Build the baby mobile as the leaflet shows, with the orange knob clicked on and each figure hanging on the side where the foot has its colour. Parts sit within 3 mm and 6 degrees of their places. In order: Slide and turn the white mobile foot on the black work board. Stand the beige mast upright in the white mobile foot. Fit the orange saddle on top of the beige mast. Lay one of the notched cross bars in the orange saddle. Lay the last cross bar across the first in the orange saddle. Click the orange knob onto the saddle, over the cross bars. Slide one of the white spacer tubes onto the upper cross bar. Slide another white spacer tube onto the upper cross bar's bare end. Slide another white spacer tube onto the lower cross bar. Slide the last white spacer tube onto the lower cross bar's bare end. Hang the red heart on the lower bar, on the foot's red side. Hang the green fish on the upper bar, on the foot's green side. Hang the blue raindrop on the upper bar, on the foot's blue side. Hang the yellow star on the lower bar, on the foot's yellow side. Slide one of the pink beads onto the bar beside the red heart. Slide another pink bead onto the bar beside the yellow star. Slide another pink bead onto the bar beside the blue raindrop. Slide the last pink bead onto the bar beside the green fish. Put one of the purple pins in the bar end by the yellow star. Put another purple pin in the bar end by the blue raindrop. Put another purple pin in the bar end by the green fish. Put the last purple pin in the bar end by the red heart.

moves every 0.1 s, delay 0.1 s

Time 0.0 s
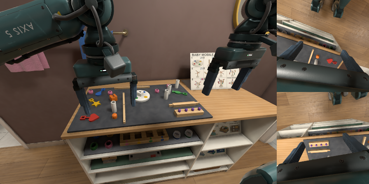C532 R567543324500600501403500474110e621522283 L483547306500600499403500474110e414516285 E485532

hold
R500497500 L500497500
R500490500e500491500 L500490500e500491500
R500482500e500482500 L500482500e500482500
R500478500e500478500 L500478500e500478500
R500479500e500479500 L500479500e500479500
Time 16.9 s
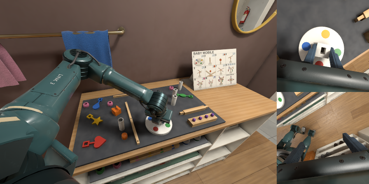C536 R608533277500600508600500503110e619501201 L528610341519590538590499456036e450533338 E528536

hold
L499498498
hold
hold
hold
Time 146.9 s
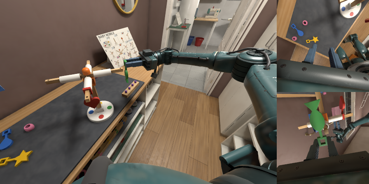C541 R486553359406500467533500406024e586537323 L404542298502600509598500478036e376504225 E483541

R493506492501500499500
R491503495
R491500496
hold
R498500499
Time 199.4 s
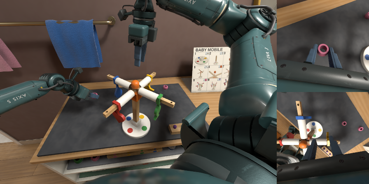C540 R502543348492600504539500592036e576513334 L444594357536579549581500442031e402541259 E463540

L504485465490532511500
L503486465491531513500
L502486465492531514500
L500487466494531515500
L499488468496531516500
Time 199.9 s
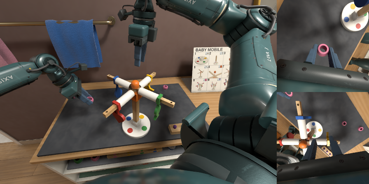C540 R502543348492600504539500592036e576513334 L446586340537592516540500408031e403534259 E463540

L499488469498531516500
L500488470500531516500
L500489472501531516500
L501489474503530516500
L502489476505530515500
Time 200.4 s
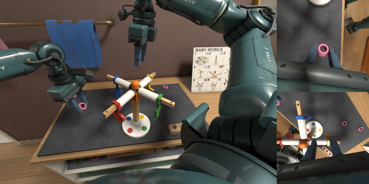C540 R502543348492600504539500592036e576513334 L446579321508600498475500403031e403523257 E463540

L504490477507530513500
L506490479508531511500e493482486
L508491481509531510500
L510491482510531509500
L513491483511531507500
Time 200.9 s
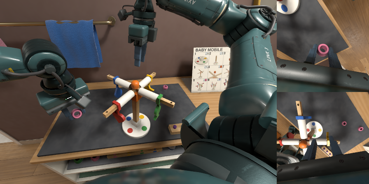C540 R502543348492600504539500592036e576513334 L448574309486598516425500434031e399514250 E463540

L515492484511531506500
L517493485512532504500
L520493487511532502500
L522494488510532501500
L525494488511532499500
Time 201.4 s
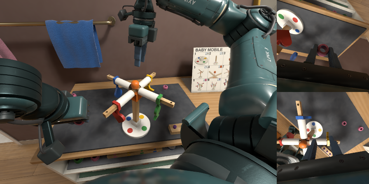C540 R502543348492600504539500592036e576513334 L457570300495590544401500489031e393513242 E463540

L527494489510532498500
L528495490508532498500
L526496491506529497500e493511493
L520497493505521497500
L514498496503514498500
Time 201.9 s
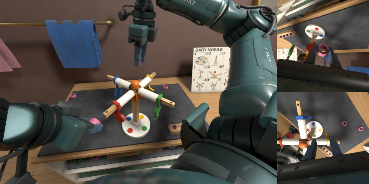C540 R502543348492600504539500592036e576513334 L471567294528581552412500547031e386519236 E463540

L506499499501506499500
L501500500
L500500500500500500500
hold
hold
L500492501
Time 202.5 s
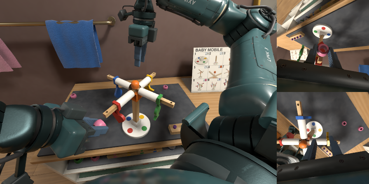C540 R502543348492600504539500592036e576513334 L475566293536579550419500558031e386521235 E463540

L501484502
L503486505499500500500
L505494507
L506498509
L505499508
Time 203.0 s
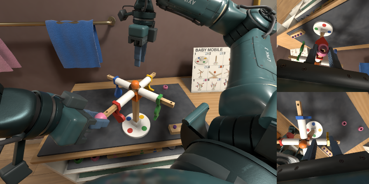C540 R502543348492600504539500592036e576513334 L476561295536579549419501558031e387518237 E463540

L503500504
hold
L500500500
hold
L501500501
L505500508
L510500515
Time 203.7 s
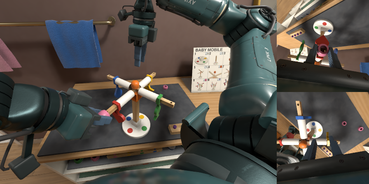C540 R502543348492600504539500592036e576513334 L478561297536579549419501558031e389518239 E463540

L511500516
L509500513
L505500507
hold
hold
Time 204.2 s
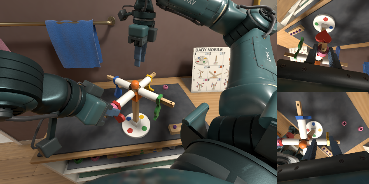C540 R502543348492600504539500592036e576513334 L482561304536579549419501558031e393517246 E463540

hold
hold
L500500500500500500517
hold
hold
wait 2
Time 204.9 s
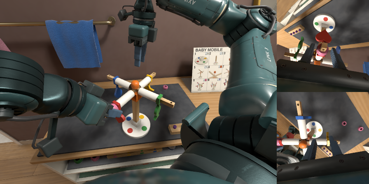C540 R502543348492600504539500592036e576513334 L482561304536579549419501558047e393518246 E463540

hold
R503501504500507501500 L495490493
R507502509501514502500 L490480487
R512505514502522503500 L487478486500498500500
R514507518503527503516 L485482487499495500500e493487481
R516510522503530503500 L477485488498490501500
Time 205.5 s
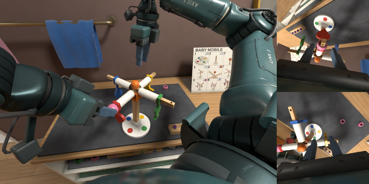C540 R504544351491599506552500585036e579516333 L479555300536579550419501558048e391515240 E463540

R516513523504531504500 L469489488496484502500
R516516525505532503500 L460490487494476502500
R517518526506532503500e511508495 L453490485492470503500
R517520526507531502500 L453491484491468502500
R518522526508531501500 L455491484491467501500e500484476
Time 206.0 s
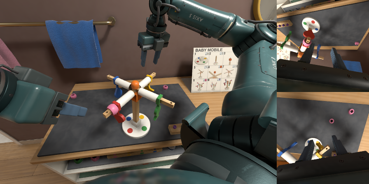C540 R514552365492598520593500536052e586521330 L460548292514584552403501524048e387507227 E463540

R518526527508531501500 L458493484491466500500e502485480
R518528527508531500500 L461494485492466499500e502488484
R518530527508532499500 L464495486492466498500e502491488
R519532527508532498500 L466496486492466497500e502493490
R519535526508530497500 L470497487493467496500e502494492
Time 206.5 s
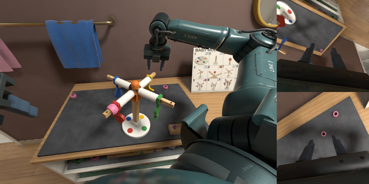C540 R524567380509593535597500477052e587525331 L437544284486592537408501461048e387501216 E463540

R520537524508530496500 L473497487494467496500
R520539523508531495500 L474498487494467495500
R520541523507531494500 L475498488495467494500
R521543521506530493500 L477499488496467494500e499499490
R520542518505528493500 L478499489497467494500e499499489
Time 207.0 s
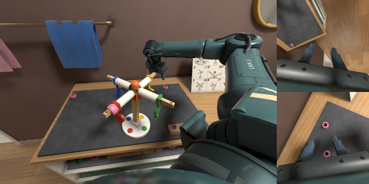C540 R535588394537586535568500427052e578528337 L422542277479597514449501414048e387499211 E463540

R515534513504521495500 L480499490498467494500
R511525508502515496500 L481500490499466494500
R505512504501508498500 L482500490500467494500
L482500491501468494500
L482500492502467494500e498503485
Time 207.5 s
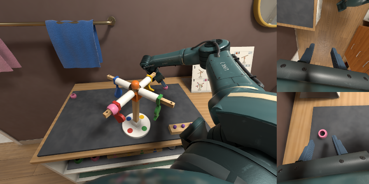C540 R543604400556580522537500407052e566533342 L411542271487599499511500401048e385501205 E463540

L483501492502466495500e498503484
L484501493503467496500e497505484
L484501493503467496500e497505483
L483501493504467496500e498505483
L483501493504466497500e499506482
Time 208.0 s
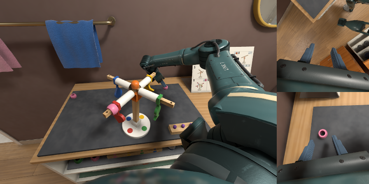C540 R543604400556580523538500407052e566533342 L402542267498600499569500427048e383503196 E463540

Re499497500 L483501493504466498500e499506483
L482500494504466498500e499506484
L482501493503467499500e500505485
L483501493503470500500
L486501494502475500500
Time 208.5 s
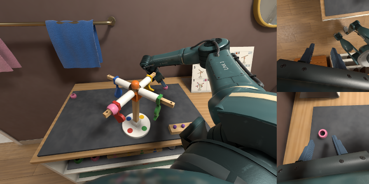C540 R543604400556580523538500407052e566532342 L392543263501600506599500484048e383507187 E463540

L489501495501482500500
L494500497500491501500
L498500500500498501500
L500500501500500500500
hold
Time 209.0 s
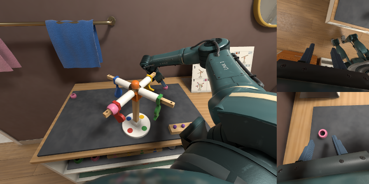C540 R543603400556580523538500407052e566532342 L387543261499600508599500512048e383508184 E463540

R501501500
R506507503
R512514505e505513500
R514518506501500500500
R515519506
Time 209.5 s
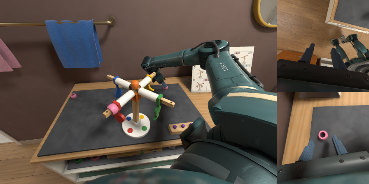C540 R545606401556580523538500407052e567535342 L387543261499600509599500512048e383508184 E463540

R512516505
R510514504
R505508503
hold
hold
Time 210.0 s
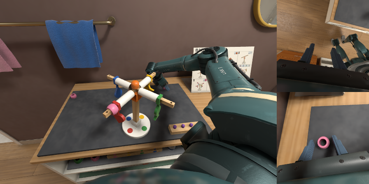C540 R551615404556580523538501407052e568539342 L387543261499600508599500512048e383508184 E463540

R500499500500500500460
R500500500500500500460
R500500500500500500460
R500500500500500500460
R500500500500500500467
R500500500
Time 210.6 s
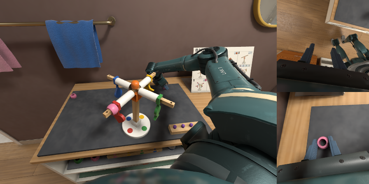C540 R551615404556580523538501407032e568539342 L387543261499600508599500512048e383508184 E463540

hold
hold
R500490500
R499480499499500501500
R496477495498498505500
R493479492496496509500
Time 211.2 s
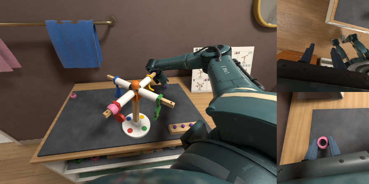C540 R551610404555580523538500407031e569537341 L387543261499600508599500512048e383508184 E463540

R489476486493494514500
R484472480490492520500
R481469476487490525500
R480468473484489527500
R479468471482489527500
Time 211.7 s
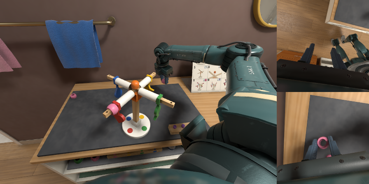C540 R543594393519597513551501414031e584534335 L387543261499600508599500512048e383508184 E463540

R479471471481489525500 L500500500
R479473470480489525500
R480473470479489525500
R481476470478489523500
R481478469477489522500e495498504
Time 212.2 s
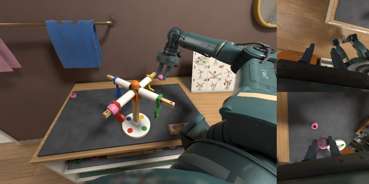C540 R532579377473593476568501427031e590534330 L387543261499600508599500512048e383508184 E463540

R482480470477489521500
R485482473478490519500
R489488478482492514500
R492491485487494510500
R495495492493497505500
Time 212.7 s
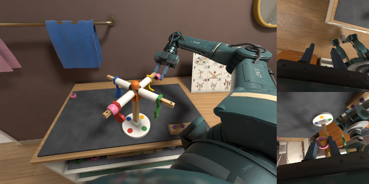C540 R523570362454564439580500440031e588535332 L387543261499600508599500512048e383508184 E463540

hold
hold
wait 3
R501501500
hold
R500501500
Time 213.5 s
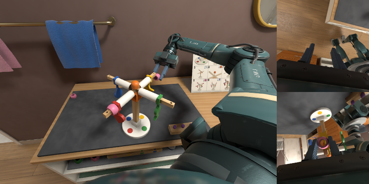C540 R523569361454560435581500442031e587536332 L387543261499600508599500512048e383508184 E463540

hold
hold
R499492499
R498484497
R497482496
R497485496
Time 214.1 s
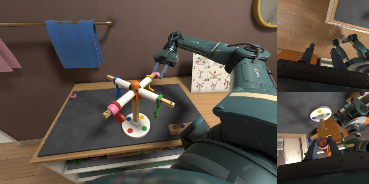C540 R522566361453561436581500441031e587535332 L387543261499600508599500512048e383508184 E463540

R496491495
R495496493
R495499493
R495500494
R497500496
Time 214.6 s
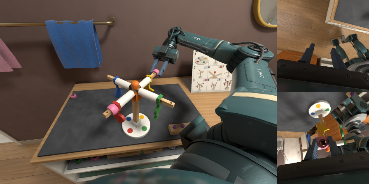C540 R520562358453561435581500442031e588535332 L387543261499600508599500512048e383508184 E463540

hold
hold
R494500492501500500500
R489500485
R489500484
